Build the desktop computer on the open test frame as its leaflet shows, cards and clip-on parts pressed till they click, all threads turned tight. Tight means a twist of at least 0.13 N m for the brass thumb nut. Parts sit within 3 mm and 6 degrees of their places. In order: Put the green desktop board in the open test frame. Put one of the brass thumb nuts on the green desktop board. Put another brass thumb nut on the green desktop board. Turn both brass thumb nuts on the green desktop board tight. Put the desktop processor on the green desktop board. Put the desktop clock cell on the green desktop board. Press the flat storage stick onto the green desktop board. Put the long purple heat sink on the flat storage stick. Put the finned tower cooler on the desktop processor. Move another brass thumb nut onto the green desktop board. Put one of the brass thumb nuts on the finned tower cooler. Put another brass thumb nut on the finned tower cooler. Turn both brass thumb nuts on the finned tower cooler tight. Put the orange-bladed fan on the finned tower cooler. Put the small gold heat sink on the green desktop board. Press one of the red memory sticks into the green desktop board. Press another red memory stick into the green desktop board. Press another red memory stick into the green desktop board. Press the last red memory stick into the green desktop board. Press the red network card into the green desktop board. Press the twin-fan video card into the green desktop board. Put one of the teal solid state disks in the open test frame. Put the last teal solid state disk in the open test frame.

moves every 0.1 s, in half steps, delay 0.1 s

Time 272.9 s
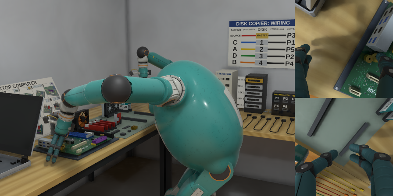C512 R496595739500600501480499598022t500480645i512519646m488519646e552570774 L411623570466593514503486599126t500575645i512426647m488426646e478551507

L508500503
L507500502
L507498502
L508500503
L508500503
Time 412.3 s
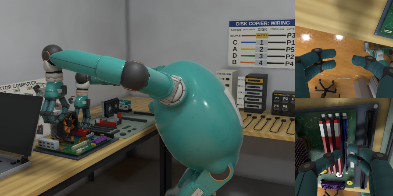C512 R421617637493599488548513587011t500487643i512515646m488515647e459569710 L424584530500600501533499595027t500523629i512479630m488478630e492540504

R503502503t500494504
R503490501t500494504
R502482499
R502482499t500498501
R500490500t500502499
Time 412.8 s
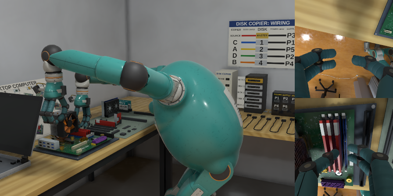C512 R422615638495599490548512587017t500481647i512515646m488515647e459567709 L423584530500600501533499595027t500523629i512479630m488478630e492540504

Rt500503498
hold
hold
R509500518
R524500547504500499500
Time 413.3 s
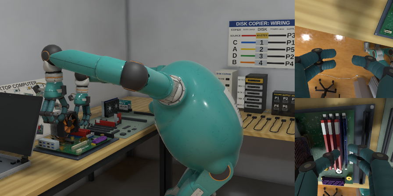C512 R422614638495599490548511587014t500484645i512515646m488515647e459566709 L423584530500600501533499595027t500523629i512479630m488478630e492540504

R536502574505500496500
R545502590507500495500
R547502596507500495500
R549502597507500495500
R549502597507500495500
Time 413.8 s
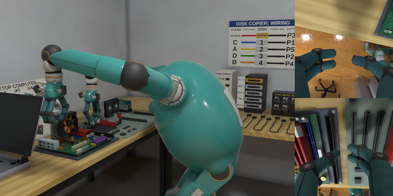C512 R433614660497600495548506588014t500484645i512515646m488515647e465567727 L423584530500600501533499595027t500523629i512479630m488478630e492540504

R547500598507500495500
R543500586507500495500
R535502570507500495500
R523502545
R510500520
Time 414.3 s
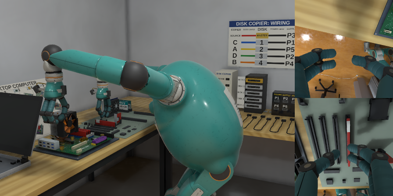C512 R444614682500600500548500588014t500484645i512515646m488515647e478565746 L423584530500600501533499595027t500523629i512479630m488478630e492540504

hold
hold
R499504498
R500518500
R498534501502500499500
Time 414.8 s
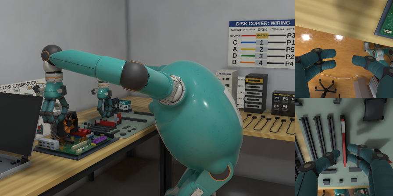C512 R445615683501600500548499588014t500484645i512515646m488515647e479565748 L423584530500600501533499595027t500523629i512479630m488478630e492540504

R498538501
R497532499
R500518500
hold
hold
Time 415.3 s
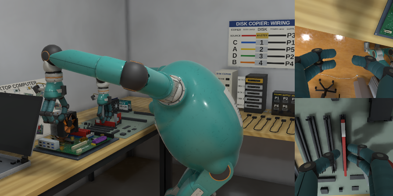C512 R445622684501600501548498588014t500484645i512515646m488515647e479569748 L423584530500600501533499595027t500523629i512479630m488478630e492540504

hold
Rt500505500i500495500m500495500
hold
Rt500505500i500495500m500495500
Rt500505500i500495500m500495500
Rt500505500i500495500m500495500
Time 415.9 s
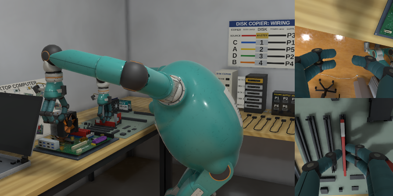C512 R445622684501600501548498588005t500489646i512511647m488510647e480569748 L423584530500600501533499595027t500523629i512479630m488478630e492540504

Rt500503499i500498499m500497499
Rt500510495i500492496m500492496
Rt500517490i500487493m500487493
R499496498t500518489i500486493m500485492
R499486498t500518490i500485493m500485493
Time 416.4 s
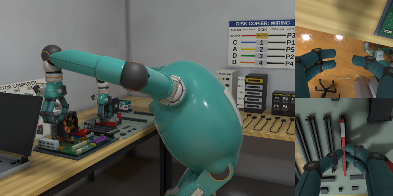C512 R445622684501600501548498588001t500491645i512509646m488509646e480569748 L423584530500600501533499595027t500523629i512479630m488478630e492540504

R499476498t500518491i500486494
R499468498
R491464482
R477466457
R464472428
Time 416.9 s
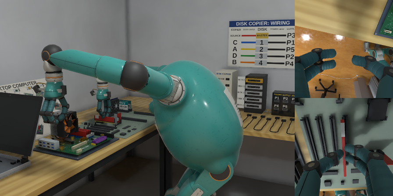C512 R443615681501600501548499588000t500491645i512509646m488509646e478566747 L424584531500600501533499595027t500523629i512479630m488478630e492540504

R455478410
R450482401
R449484398
R450488397501500502500
R450490395
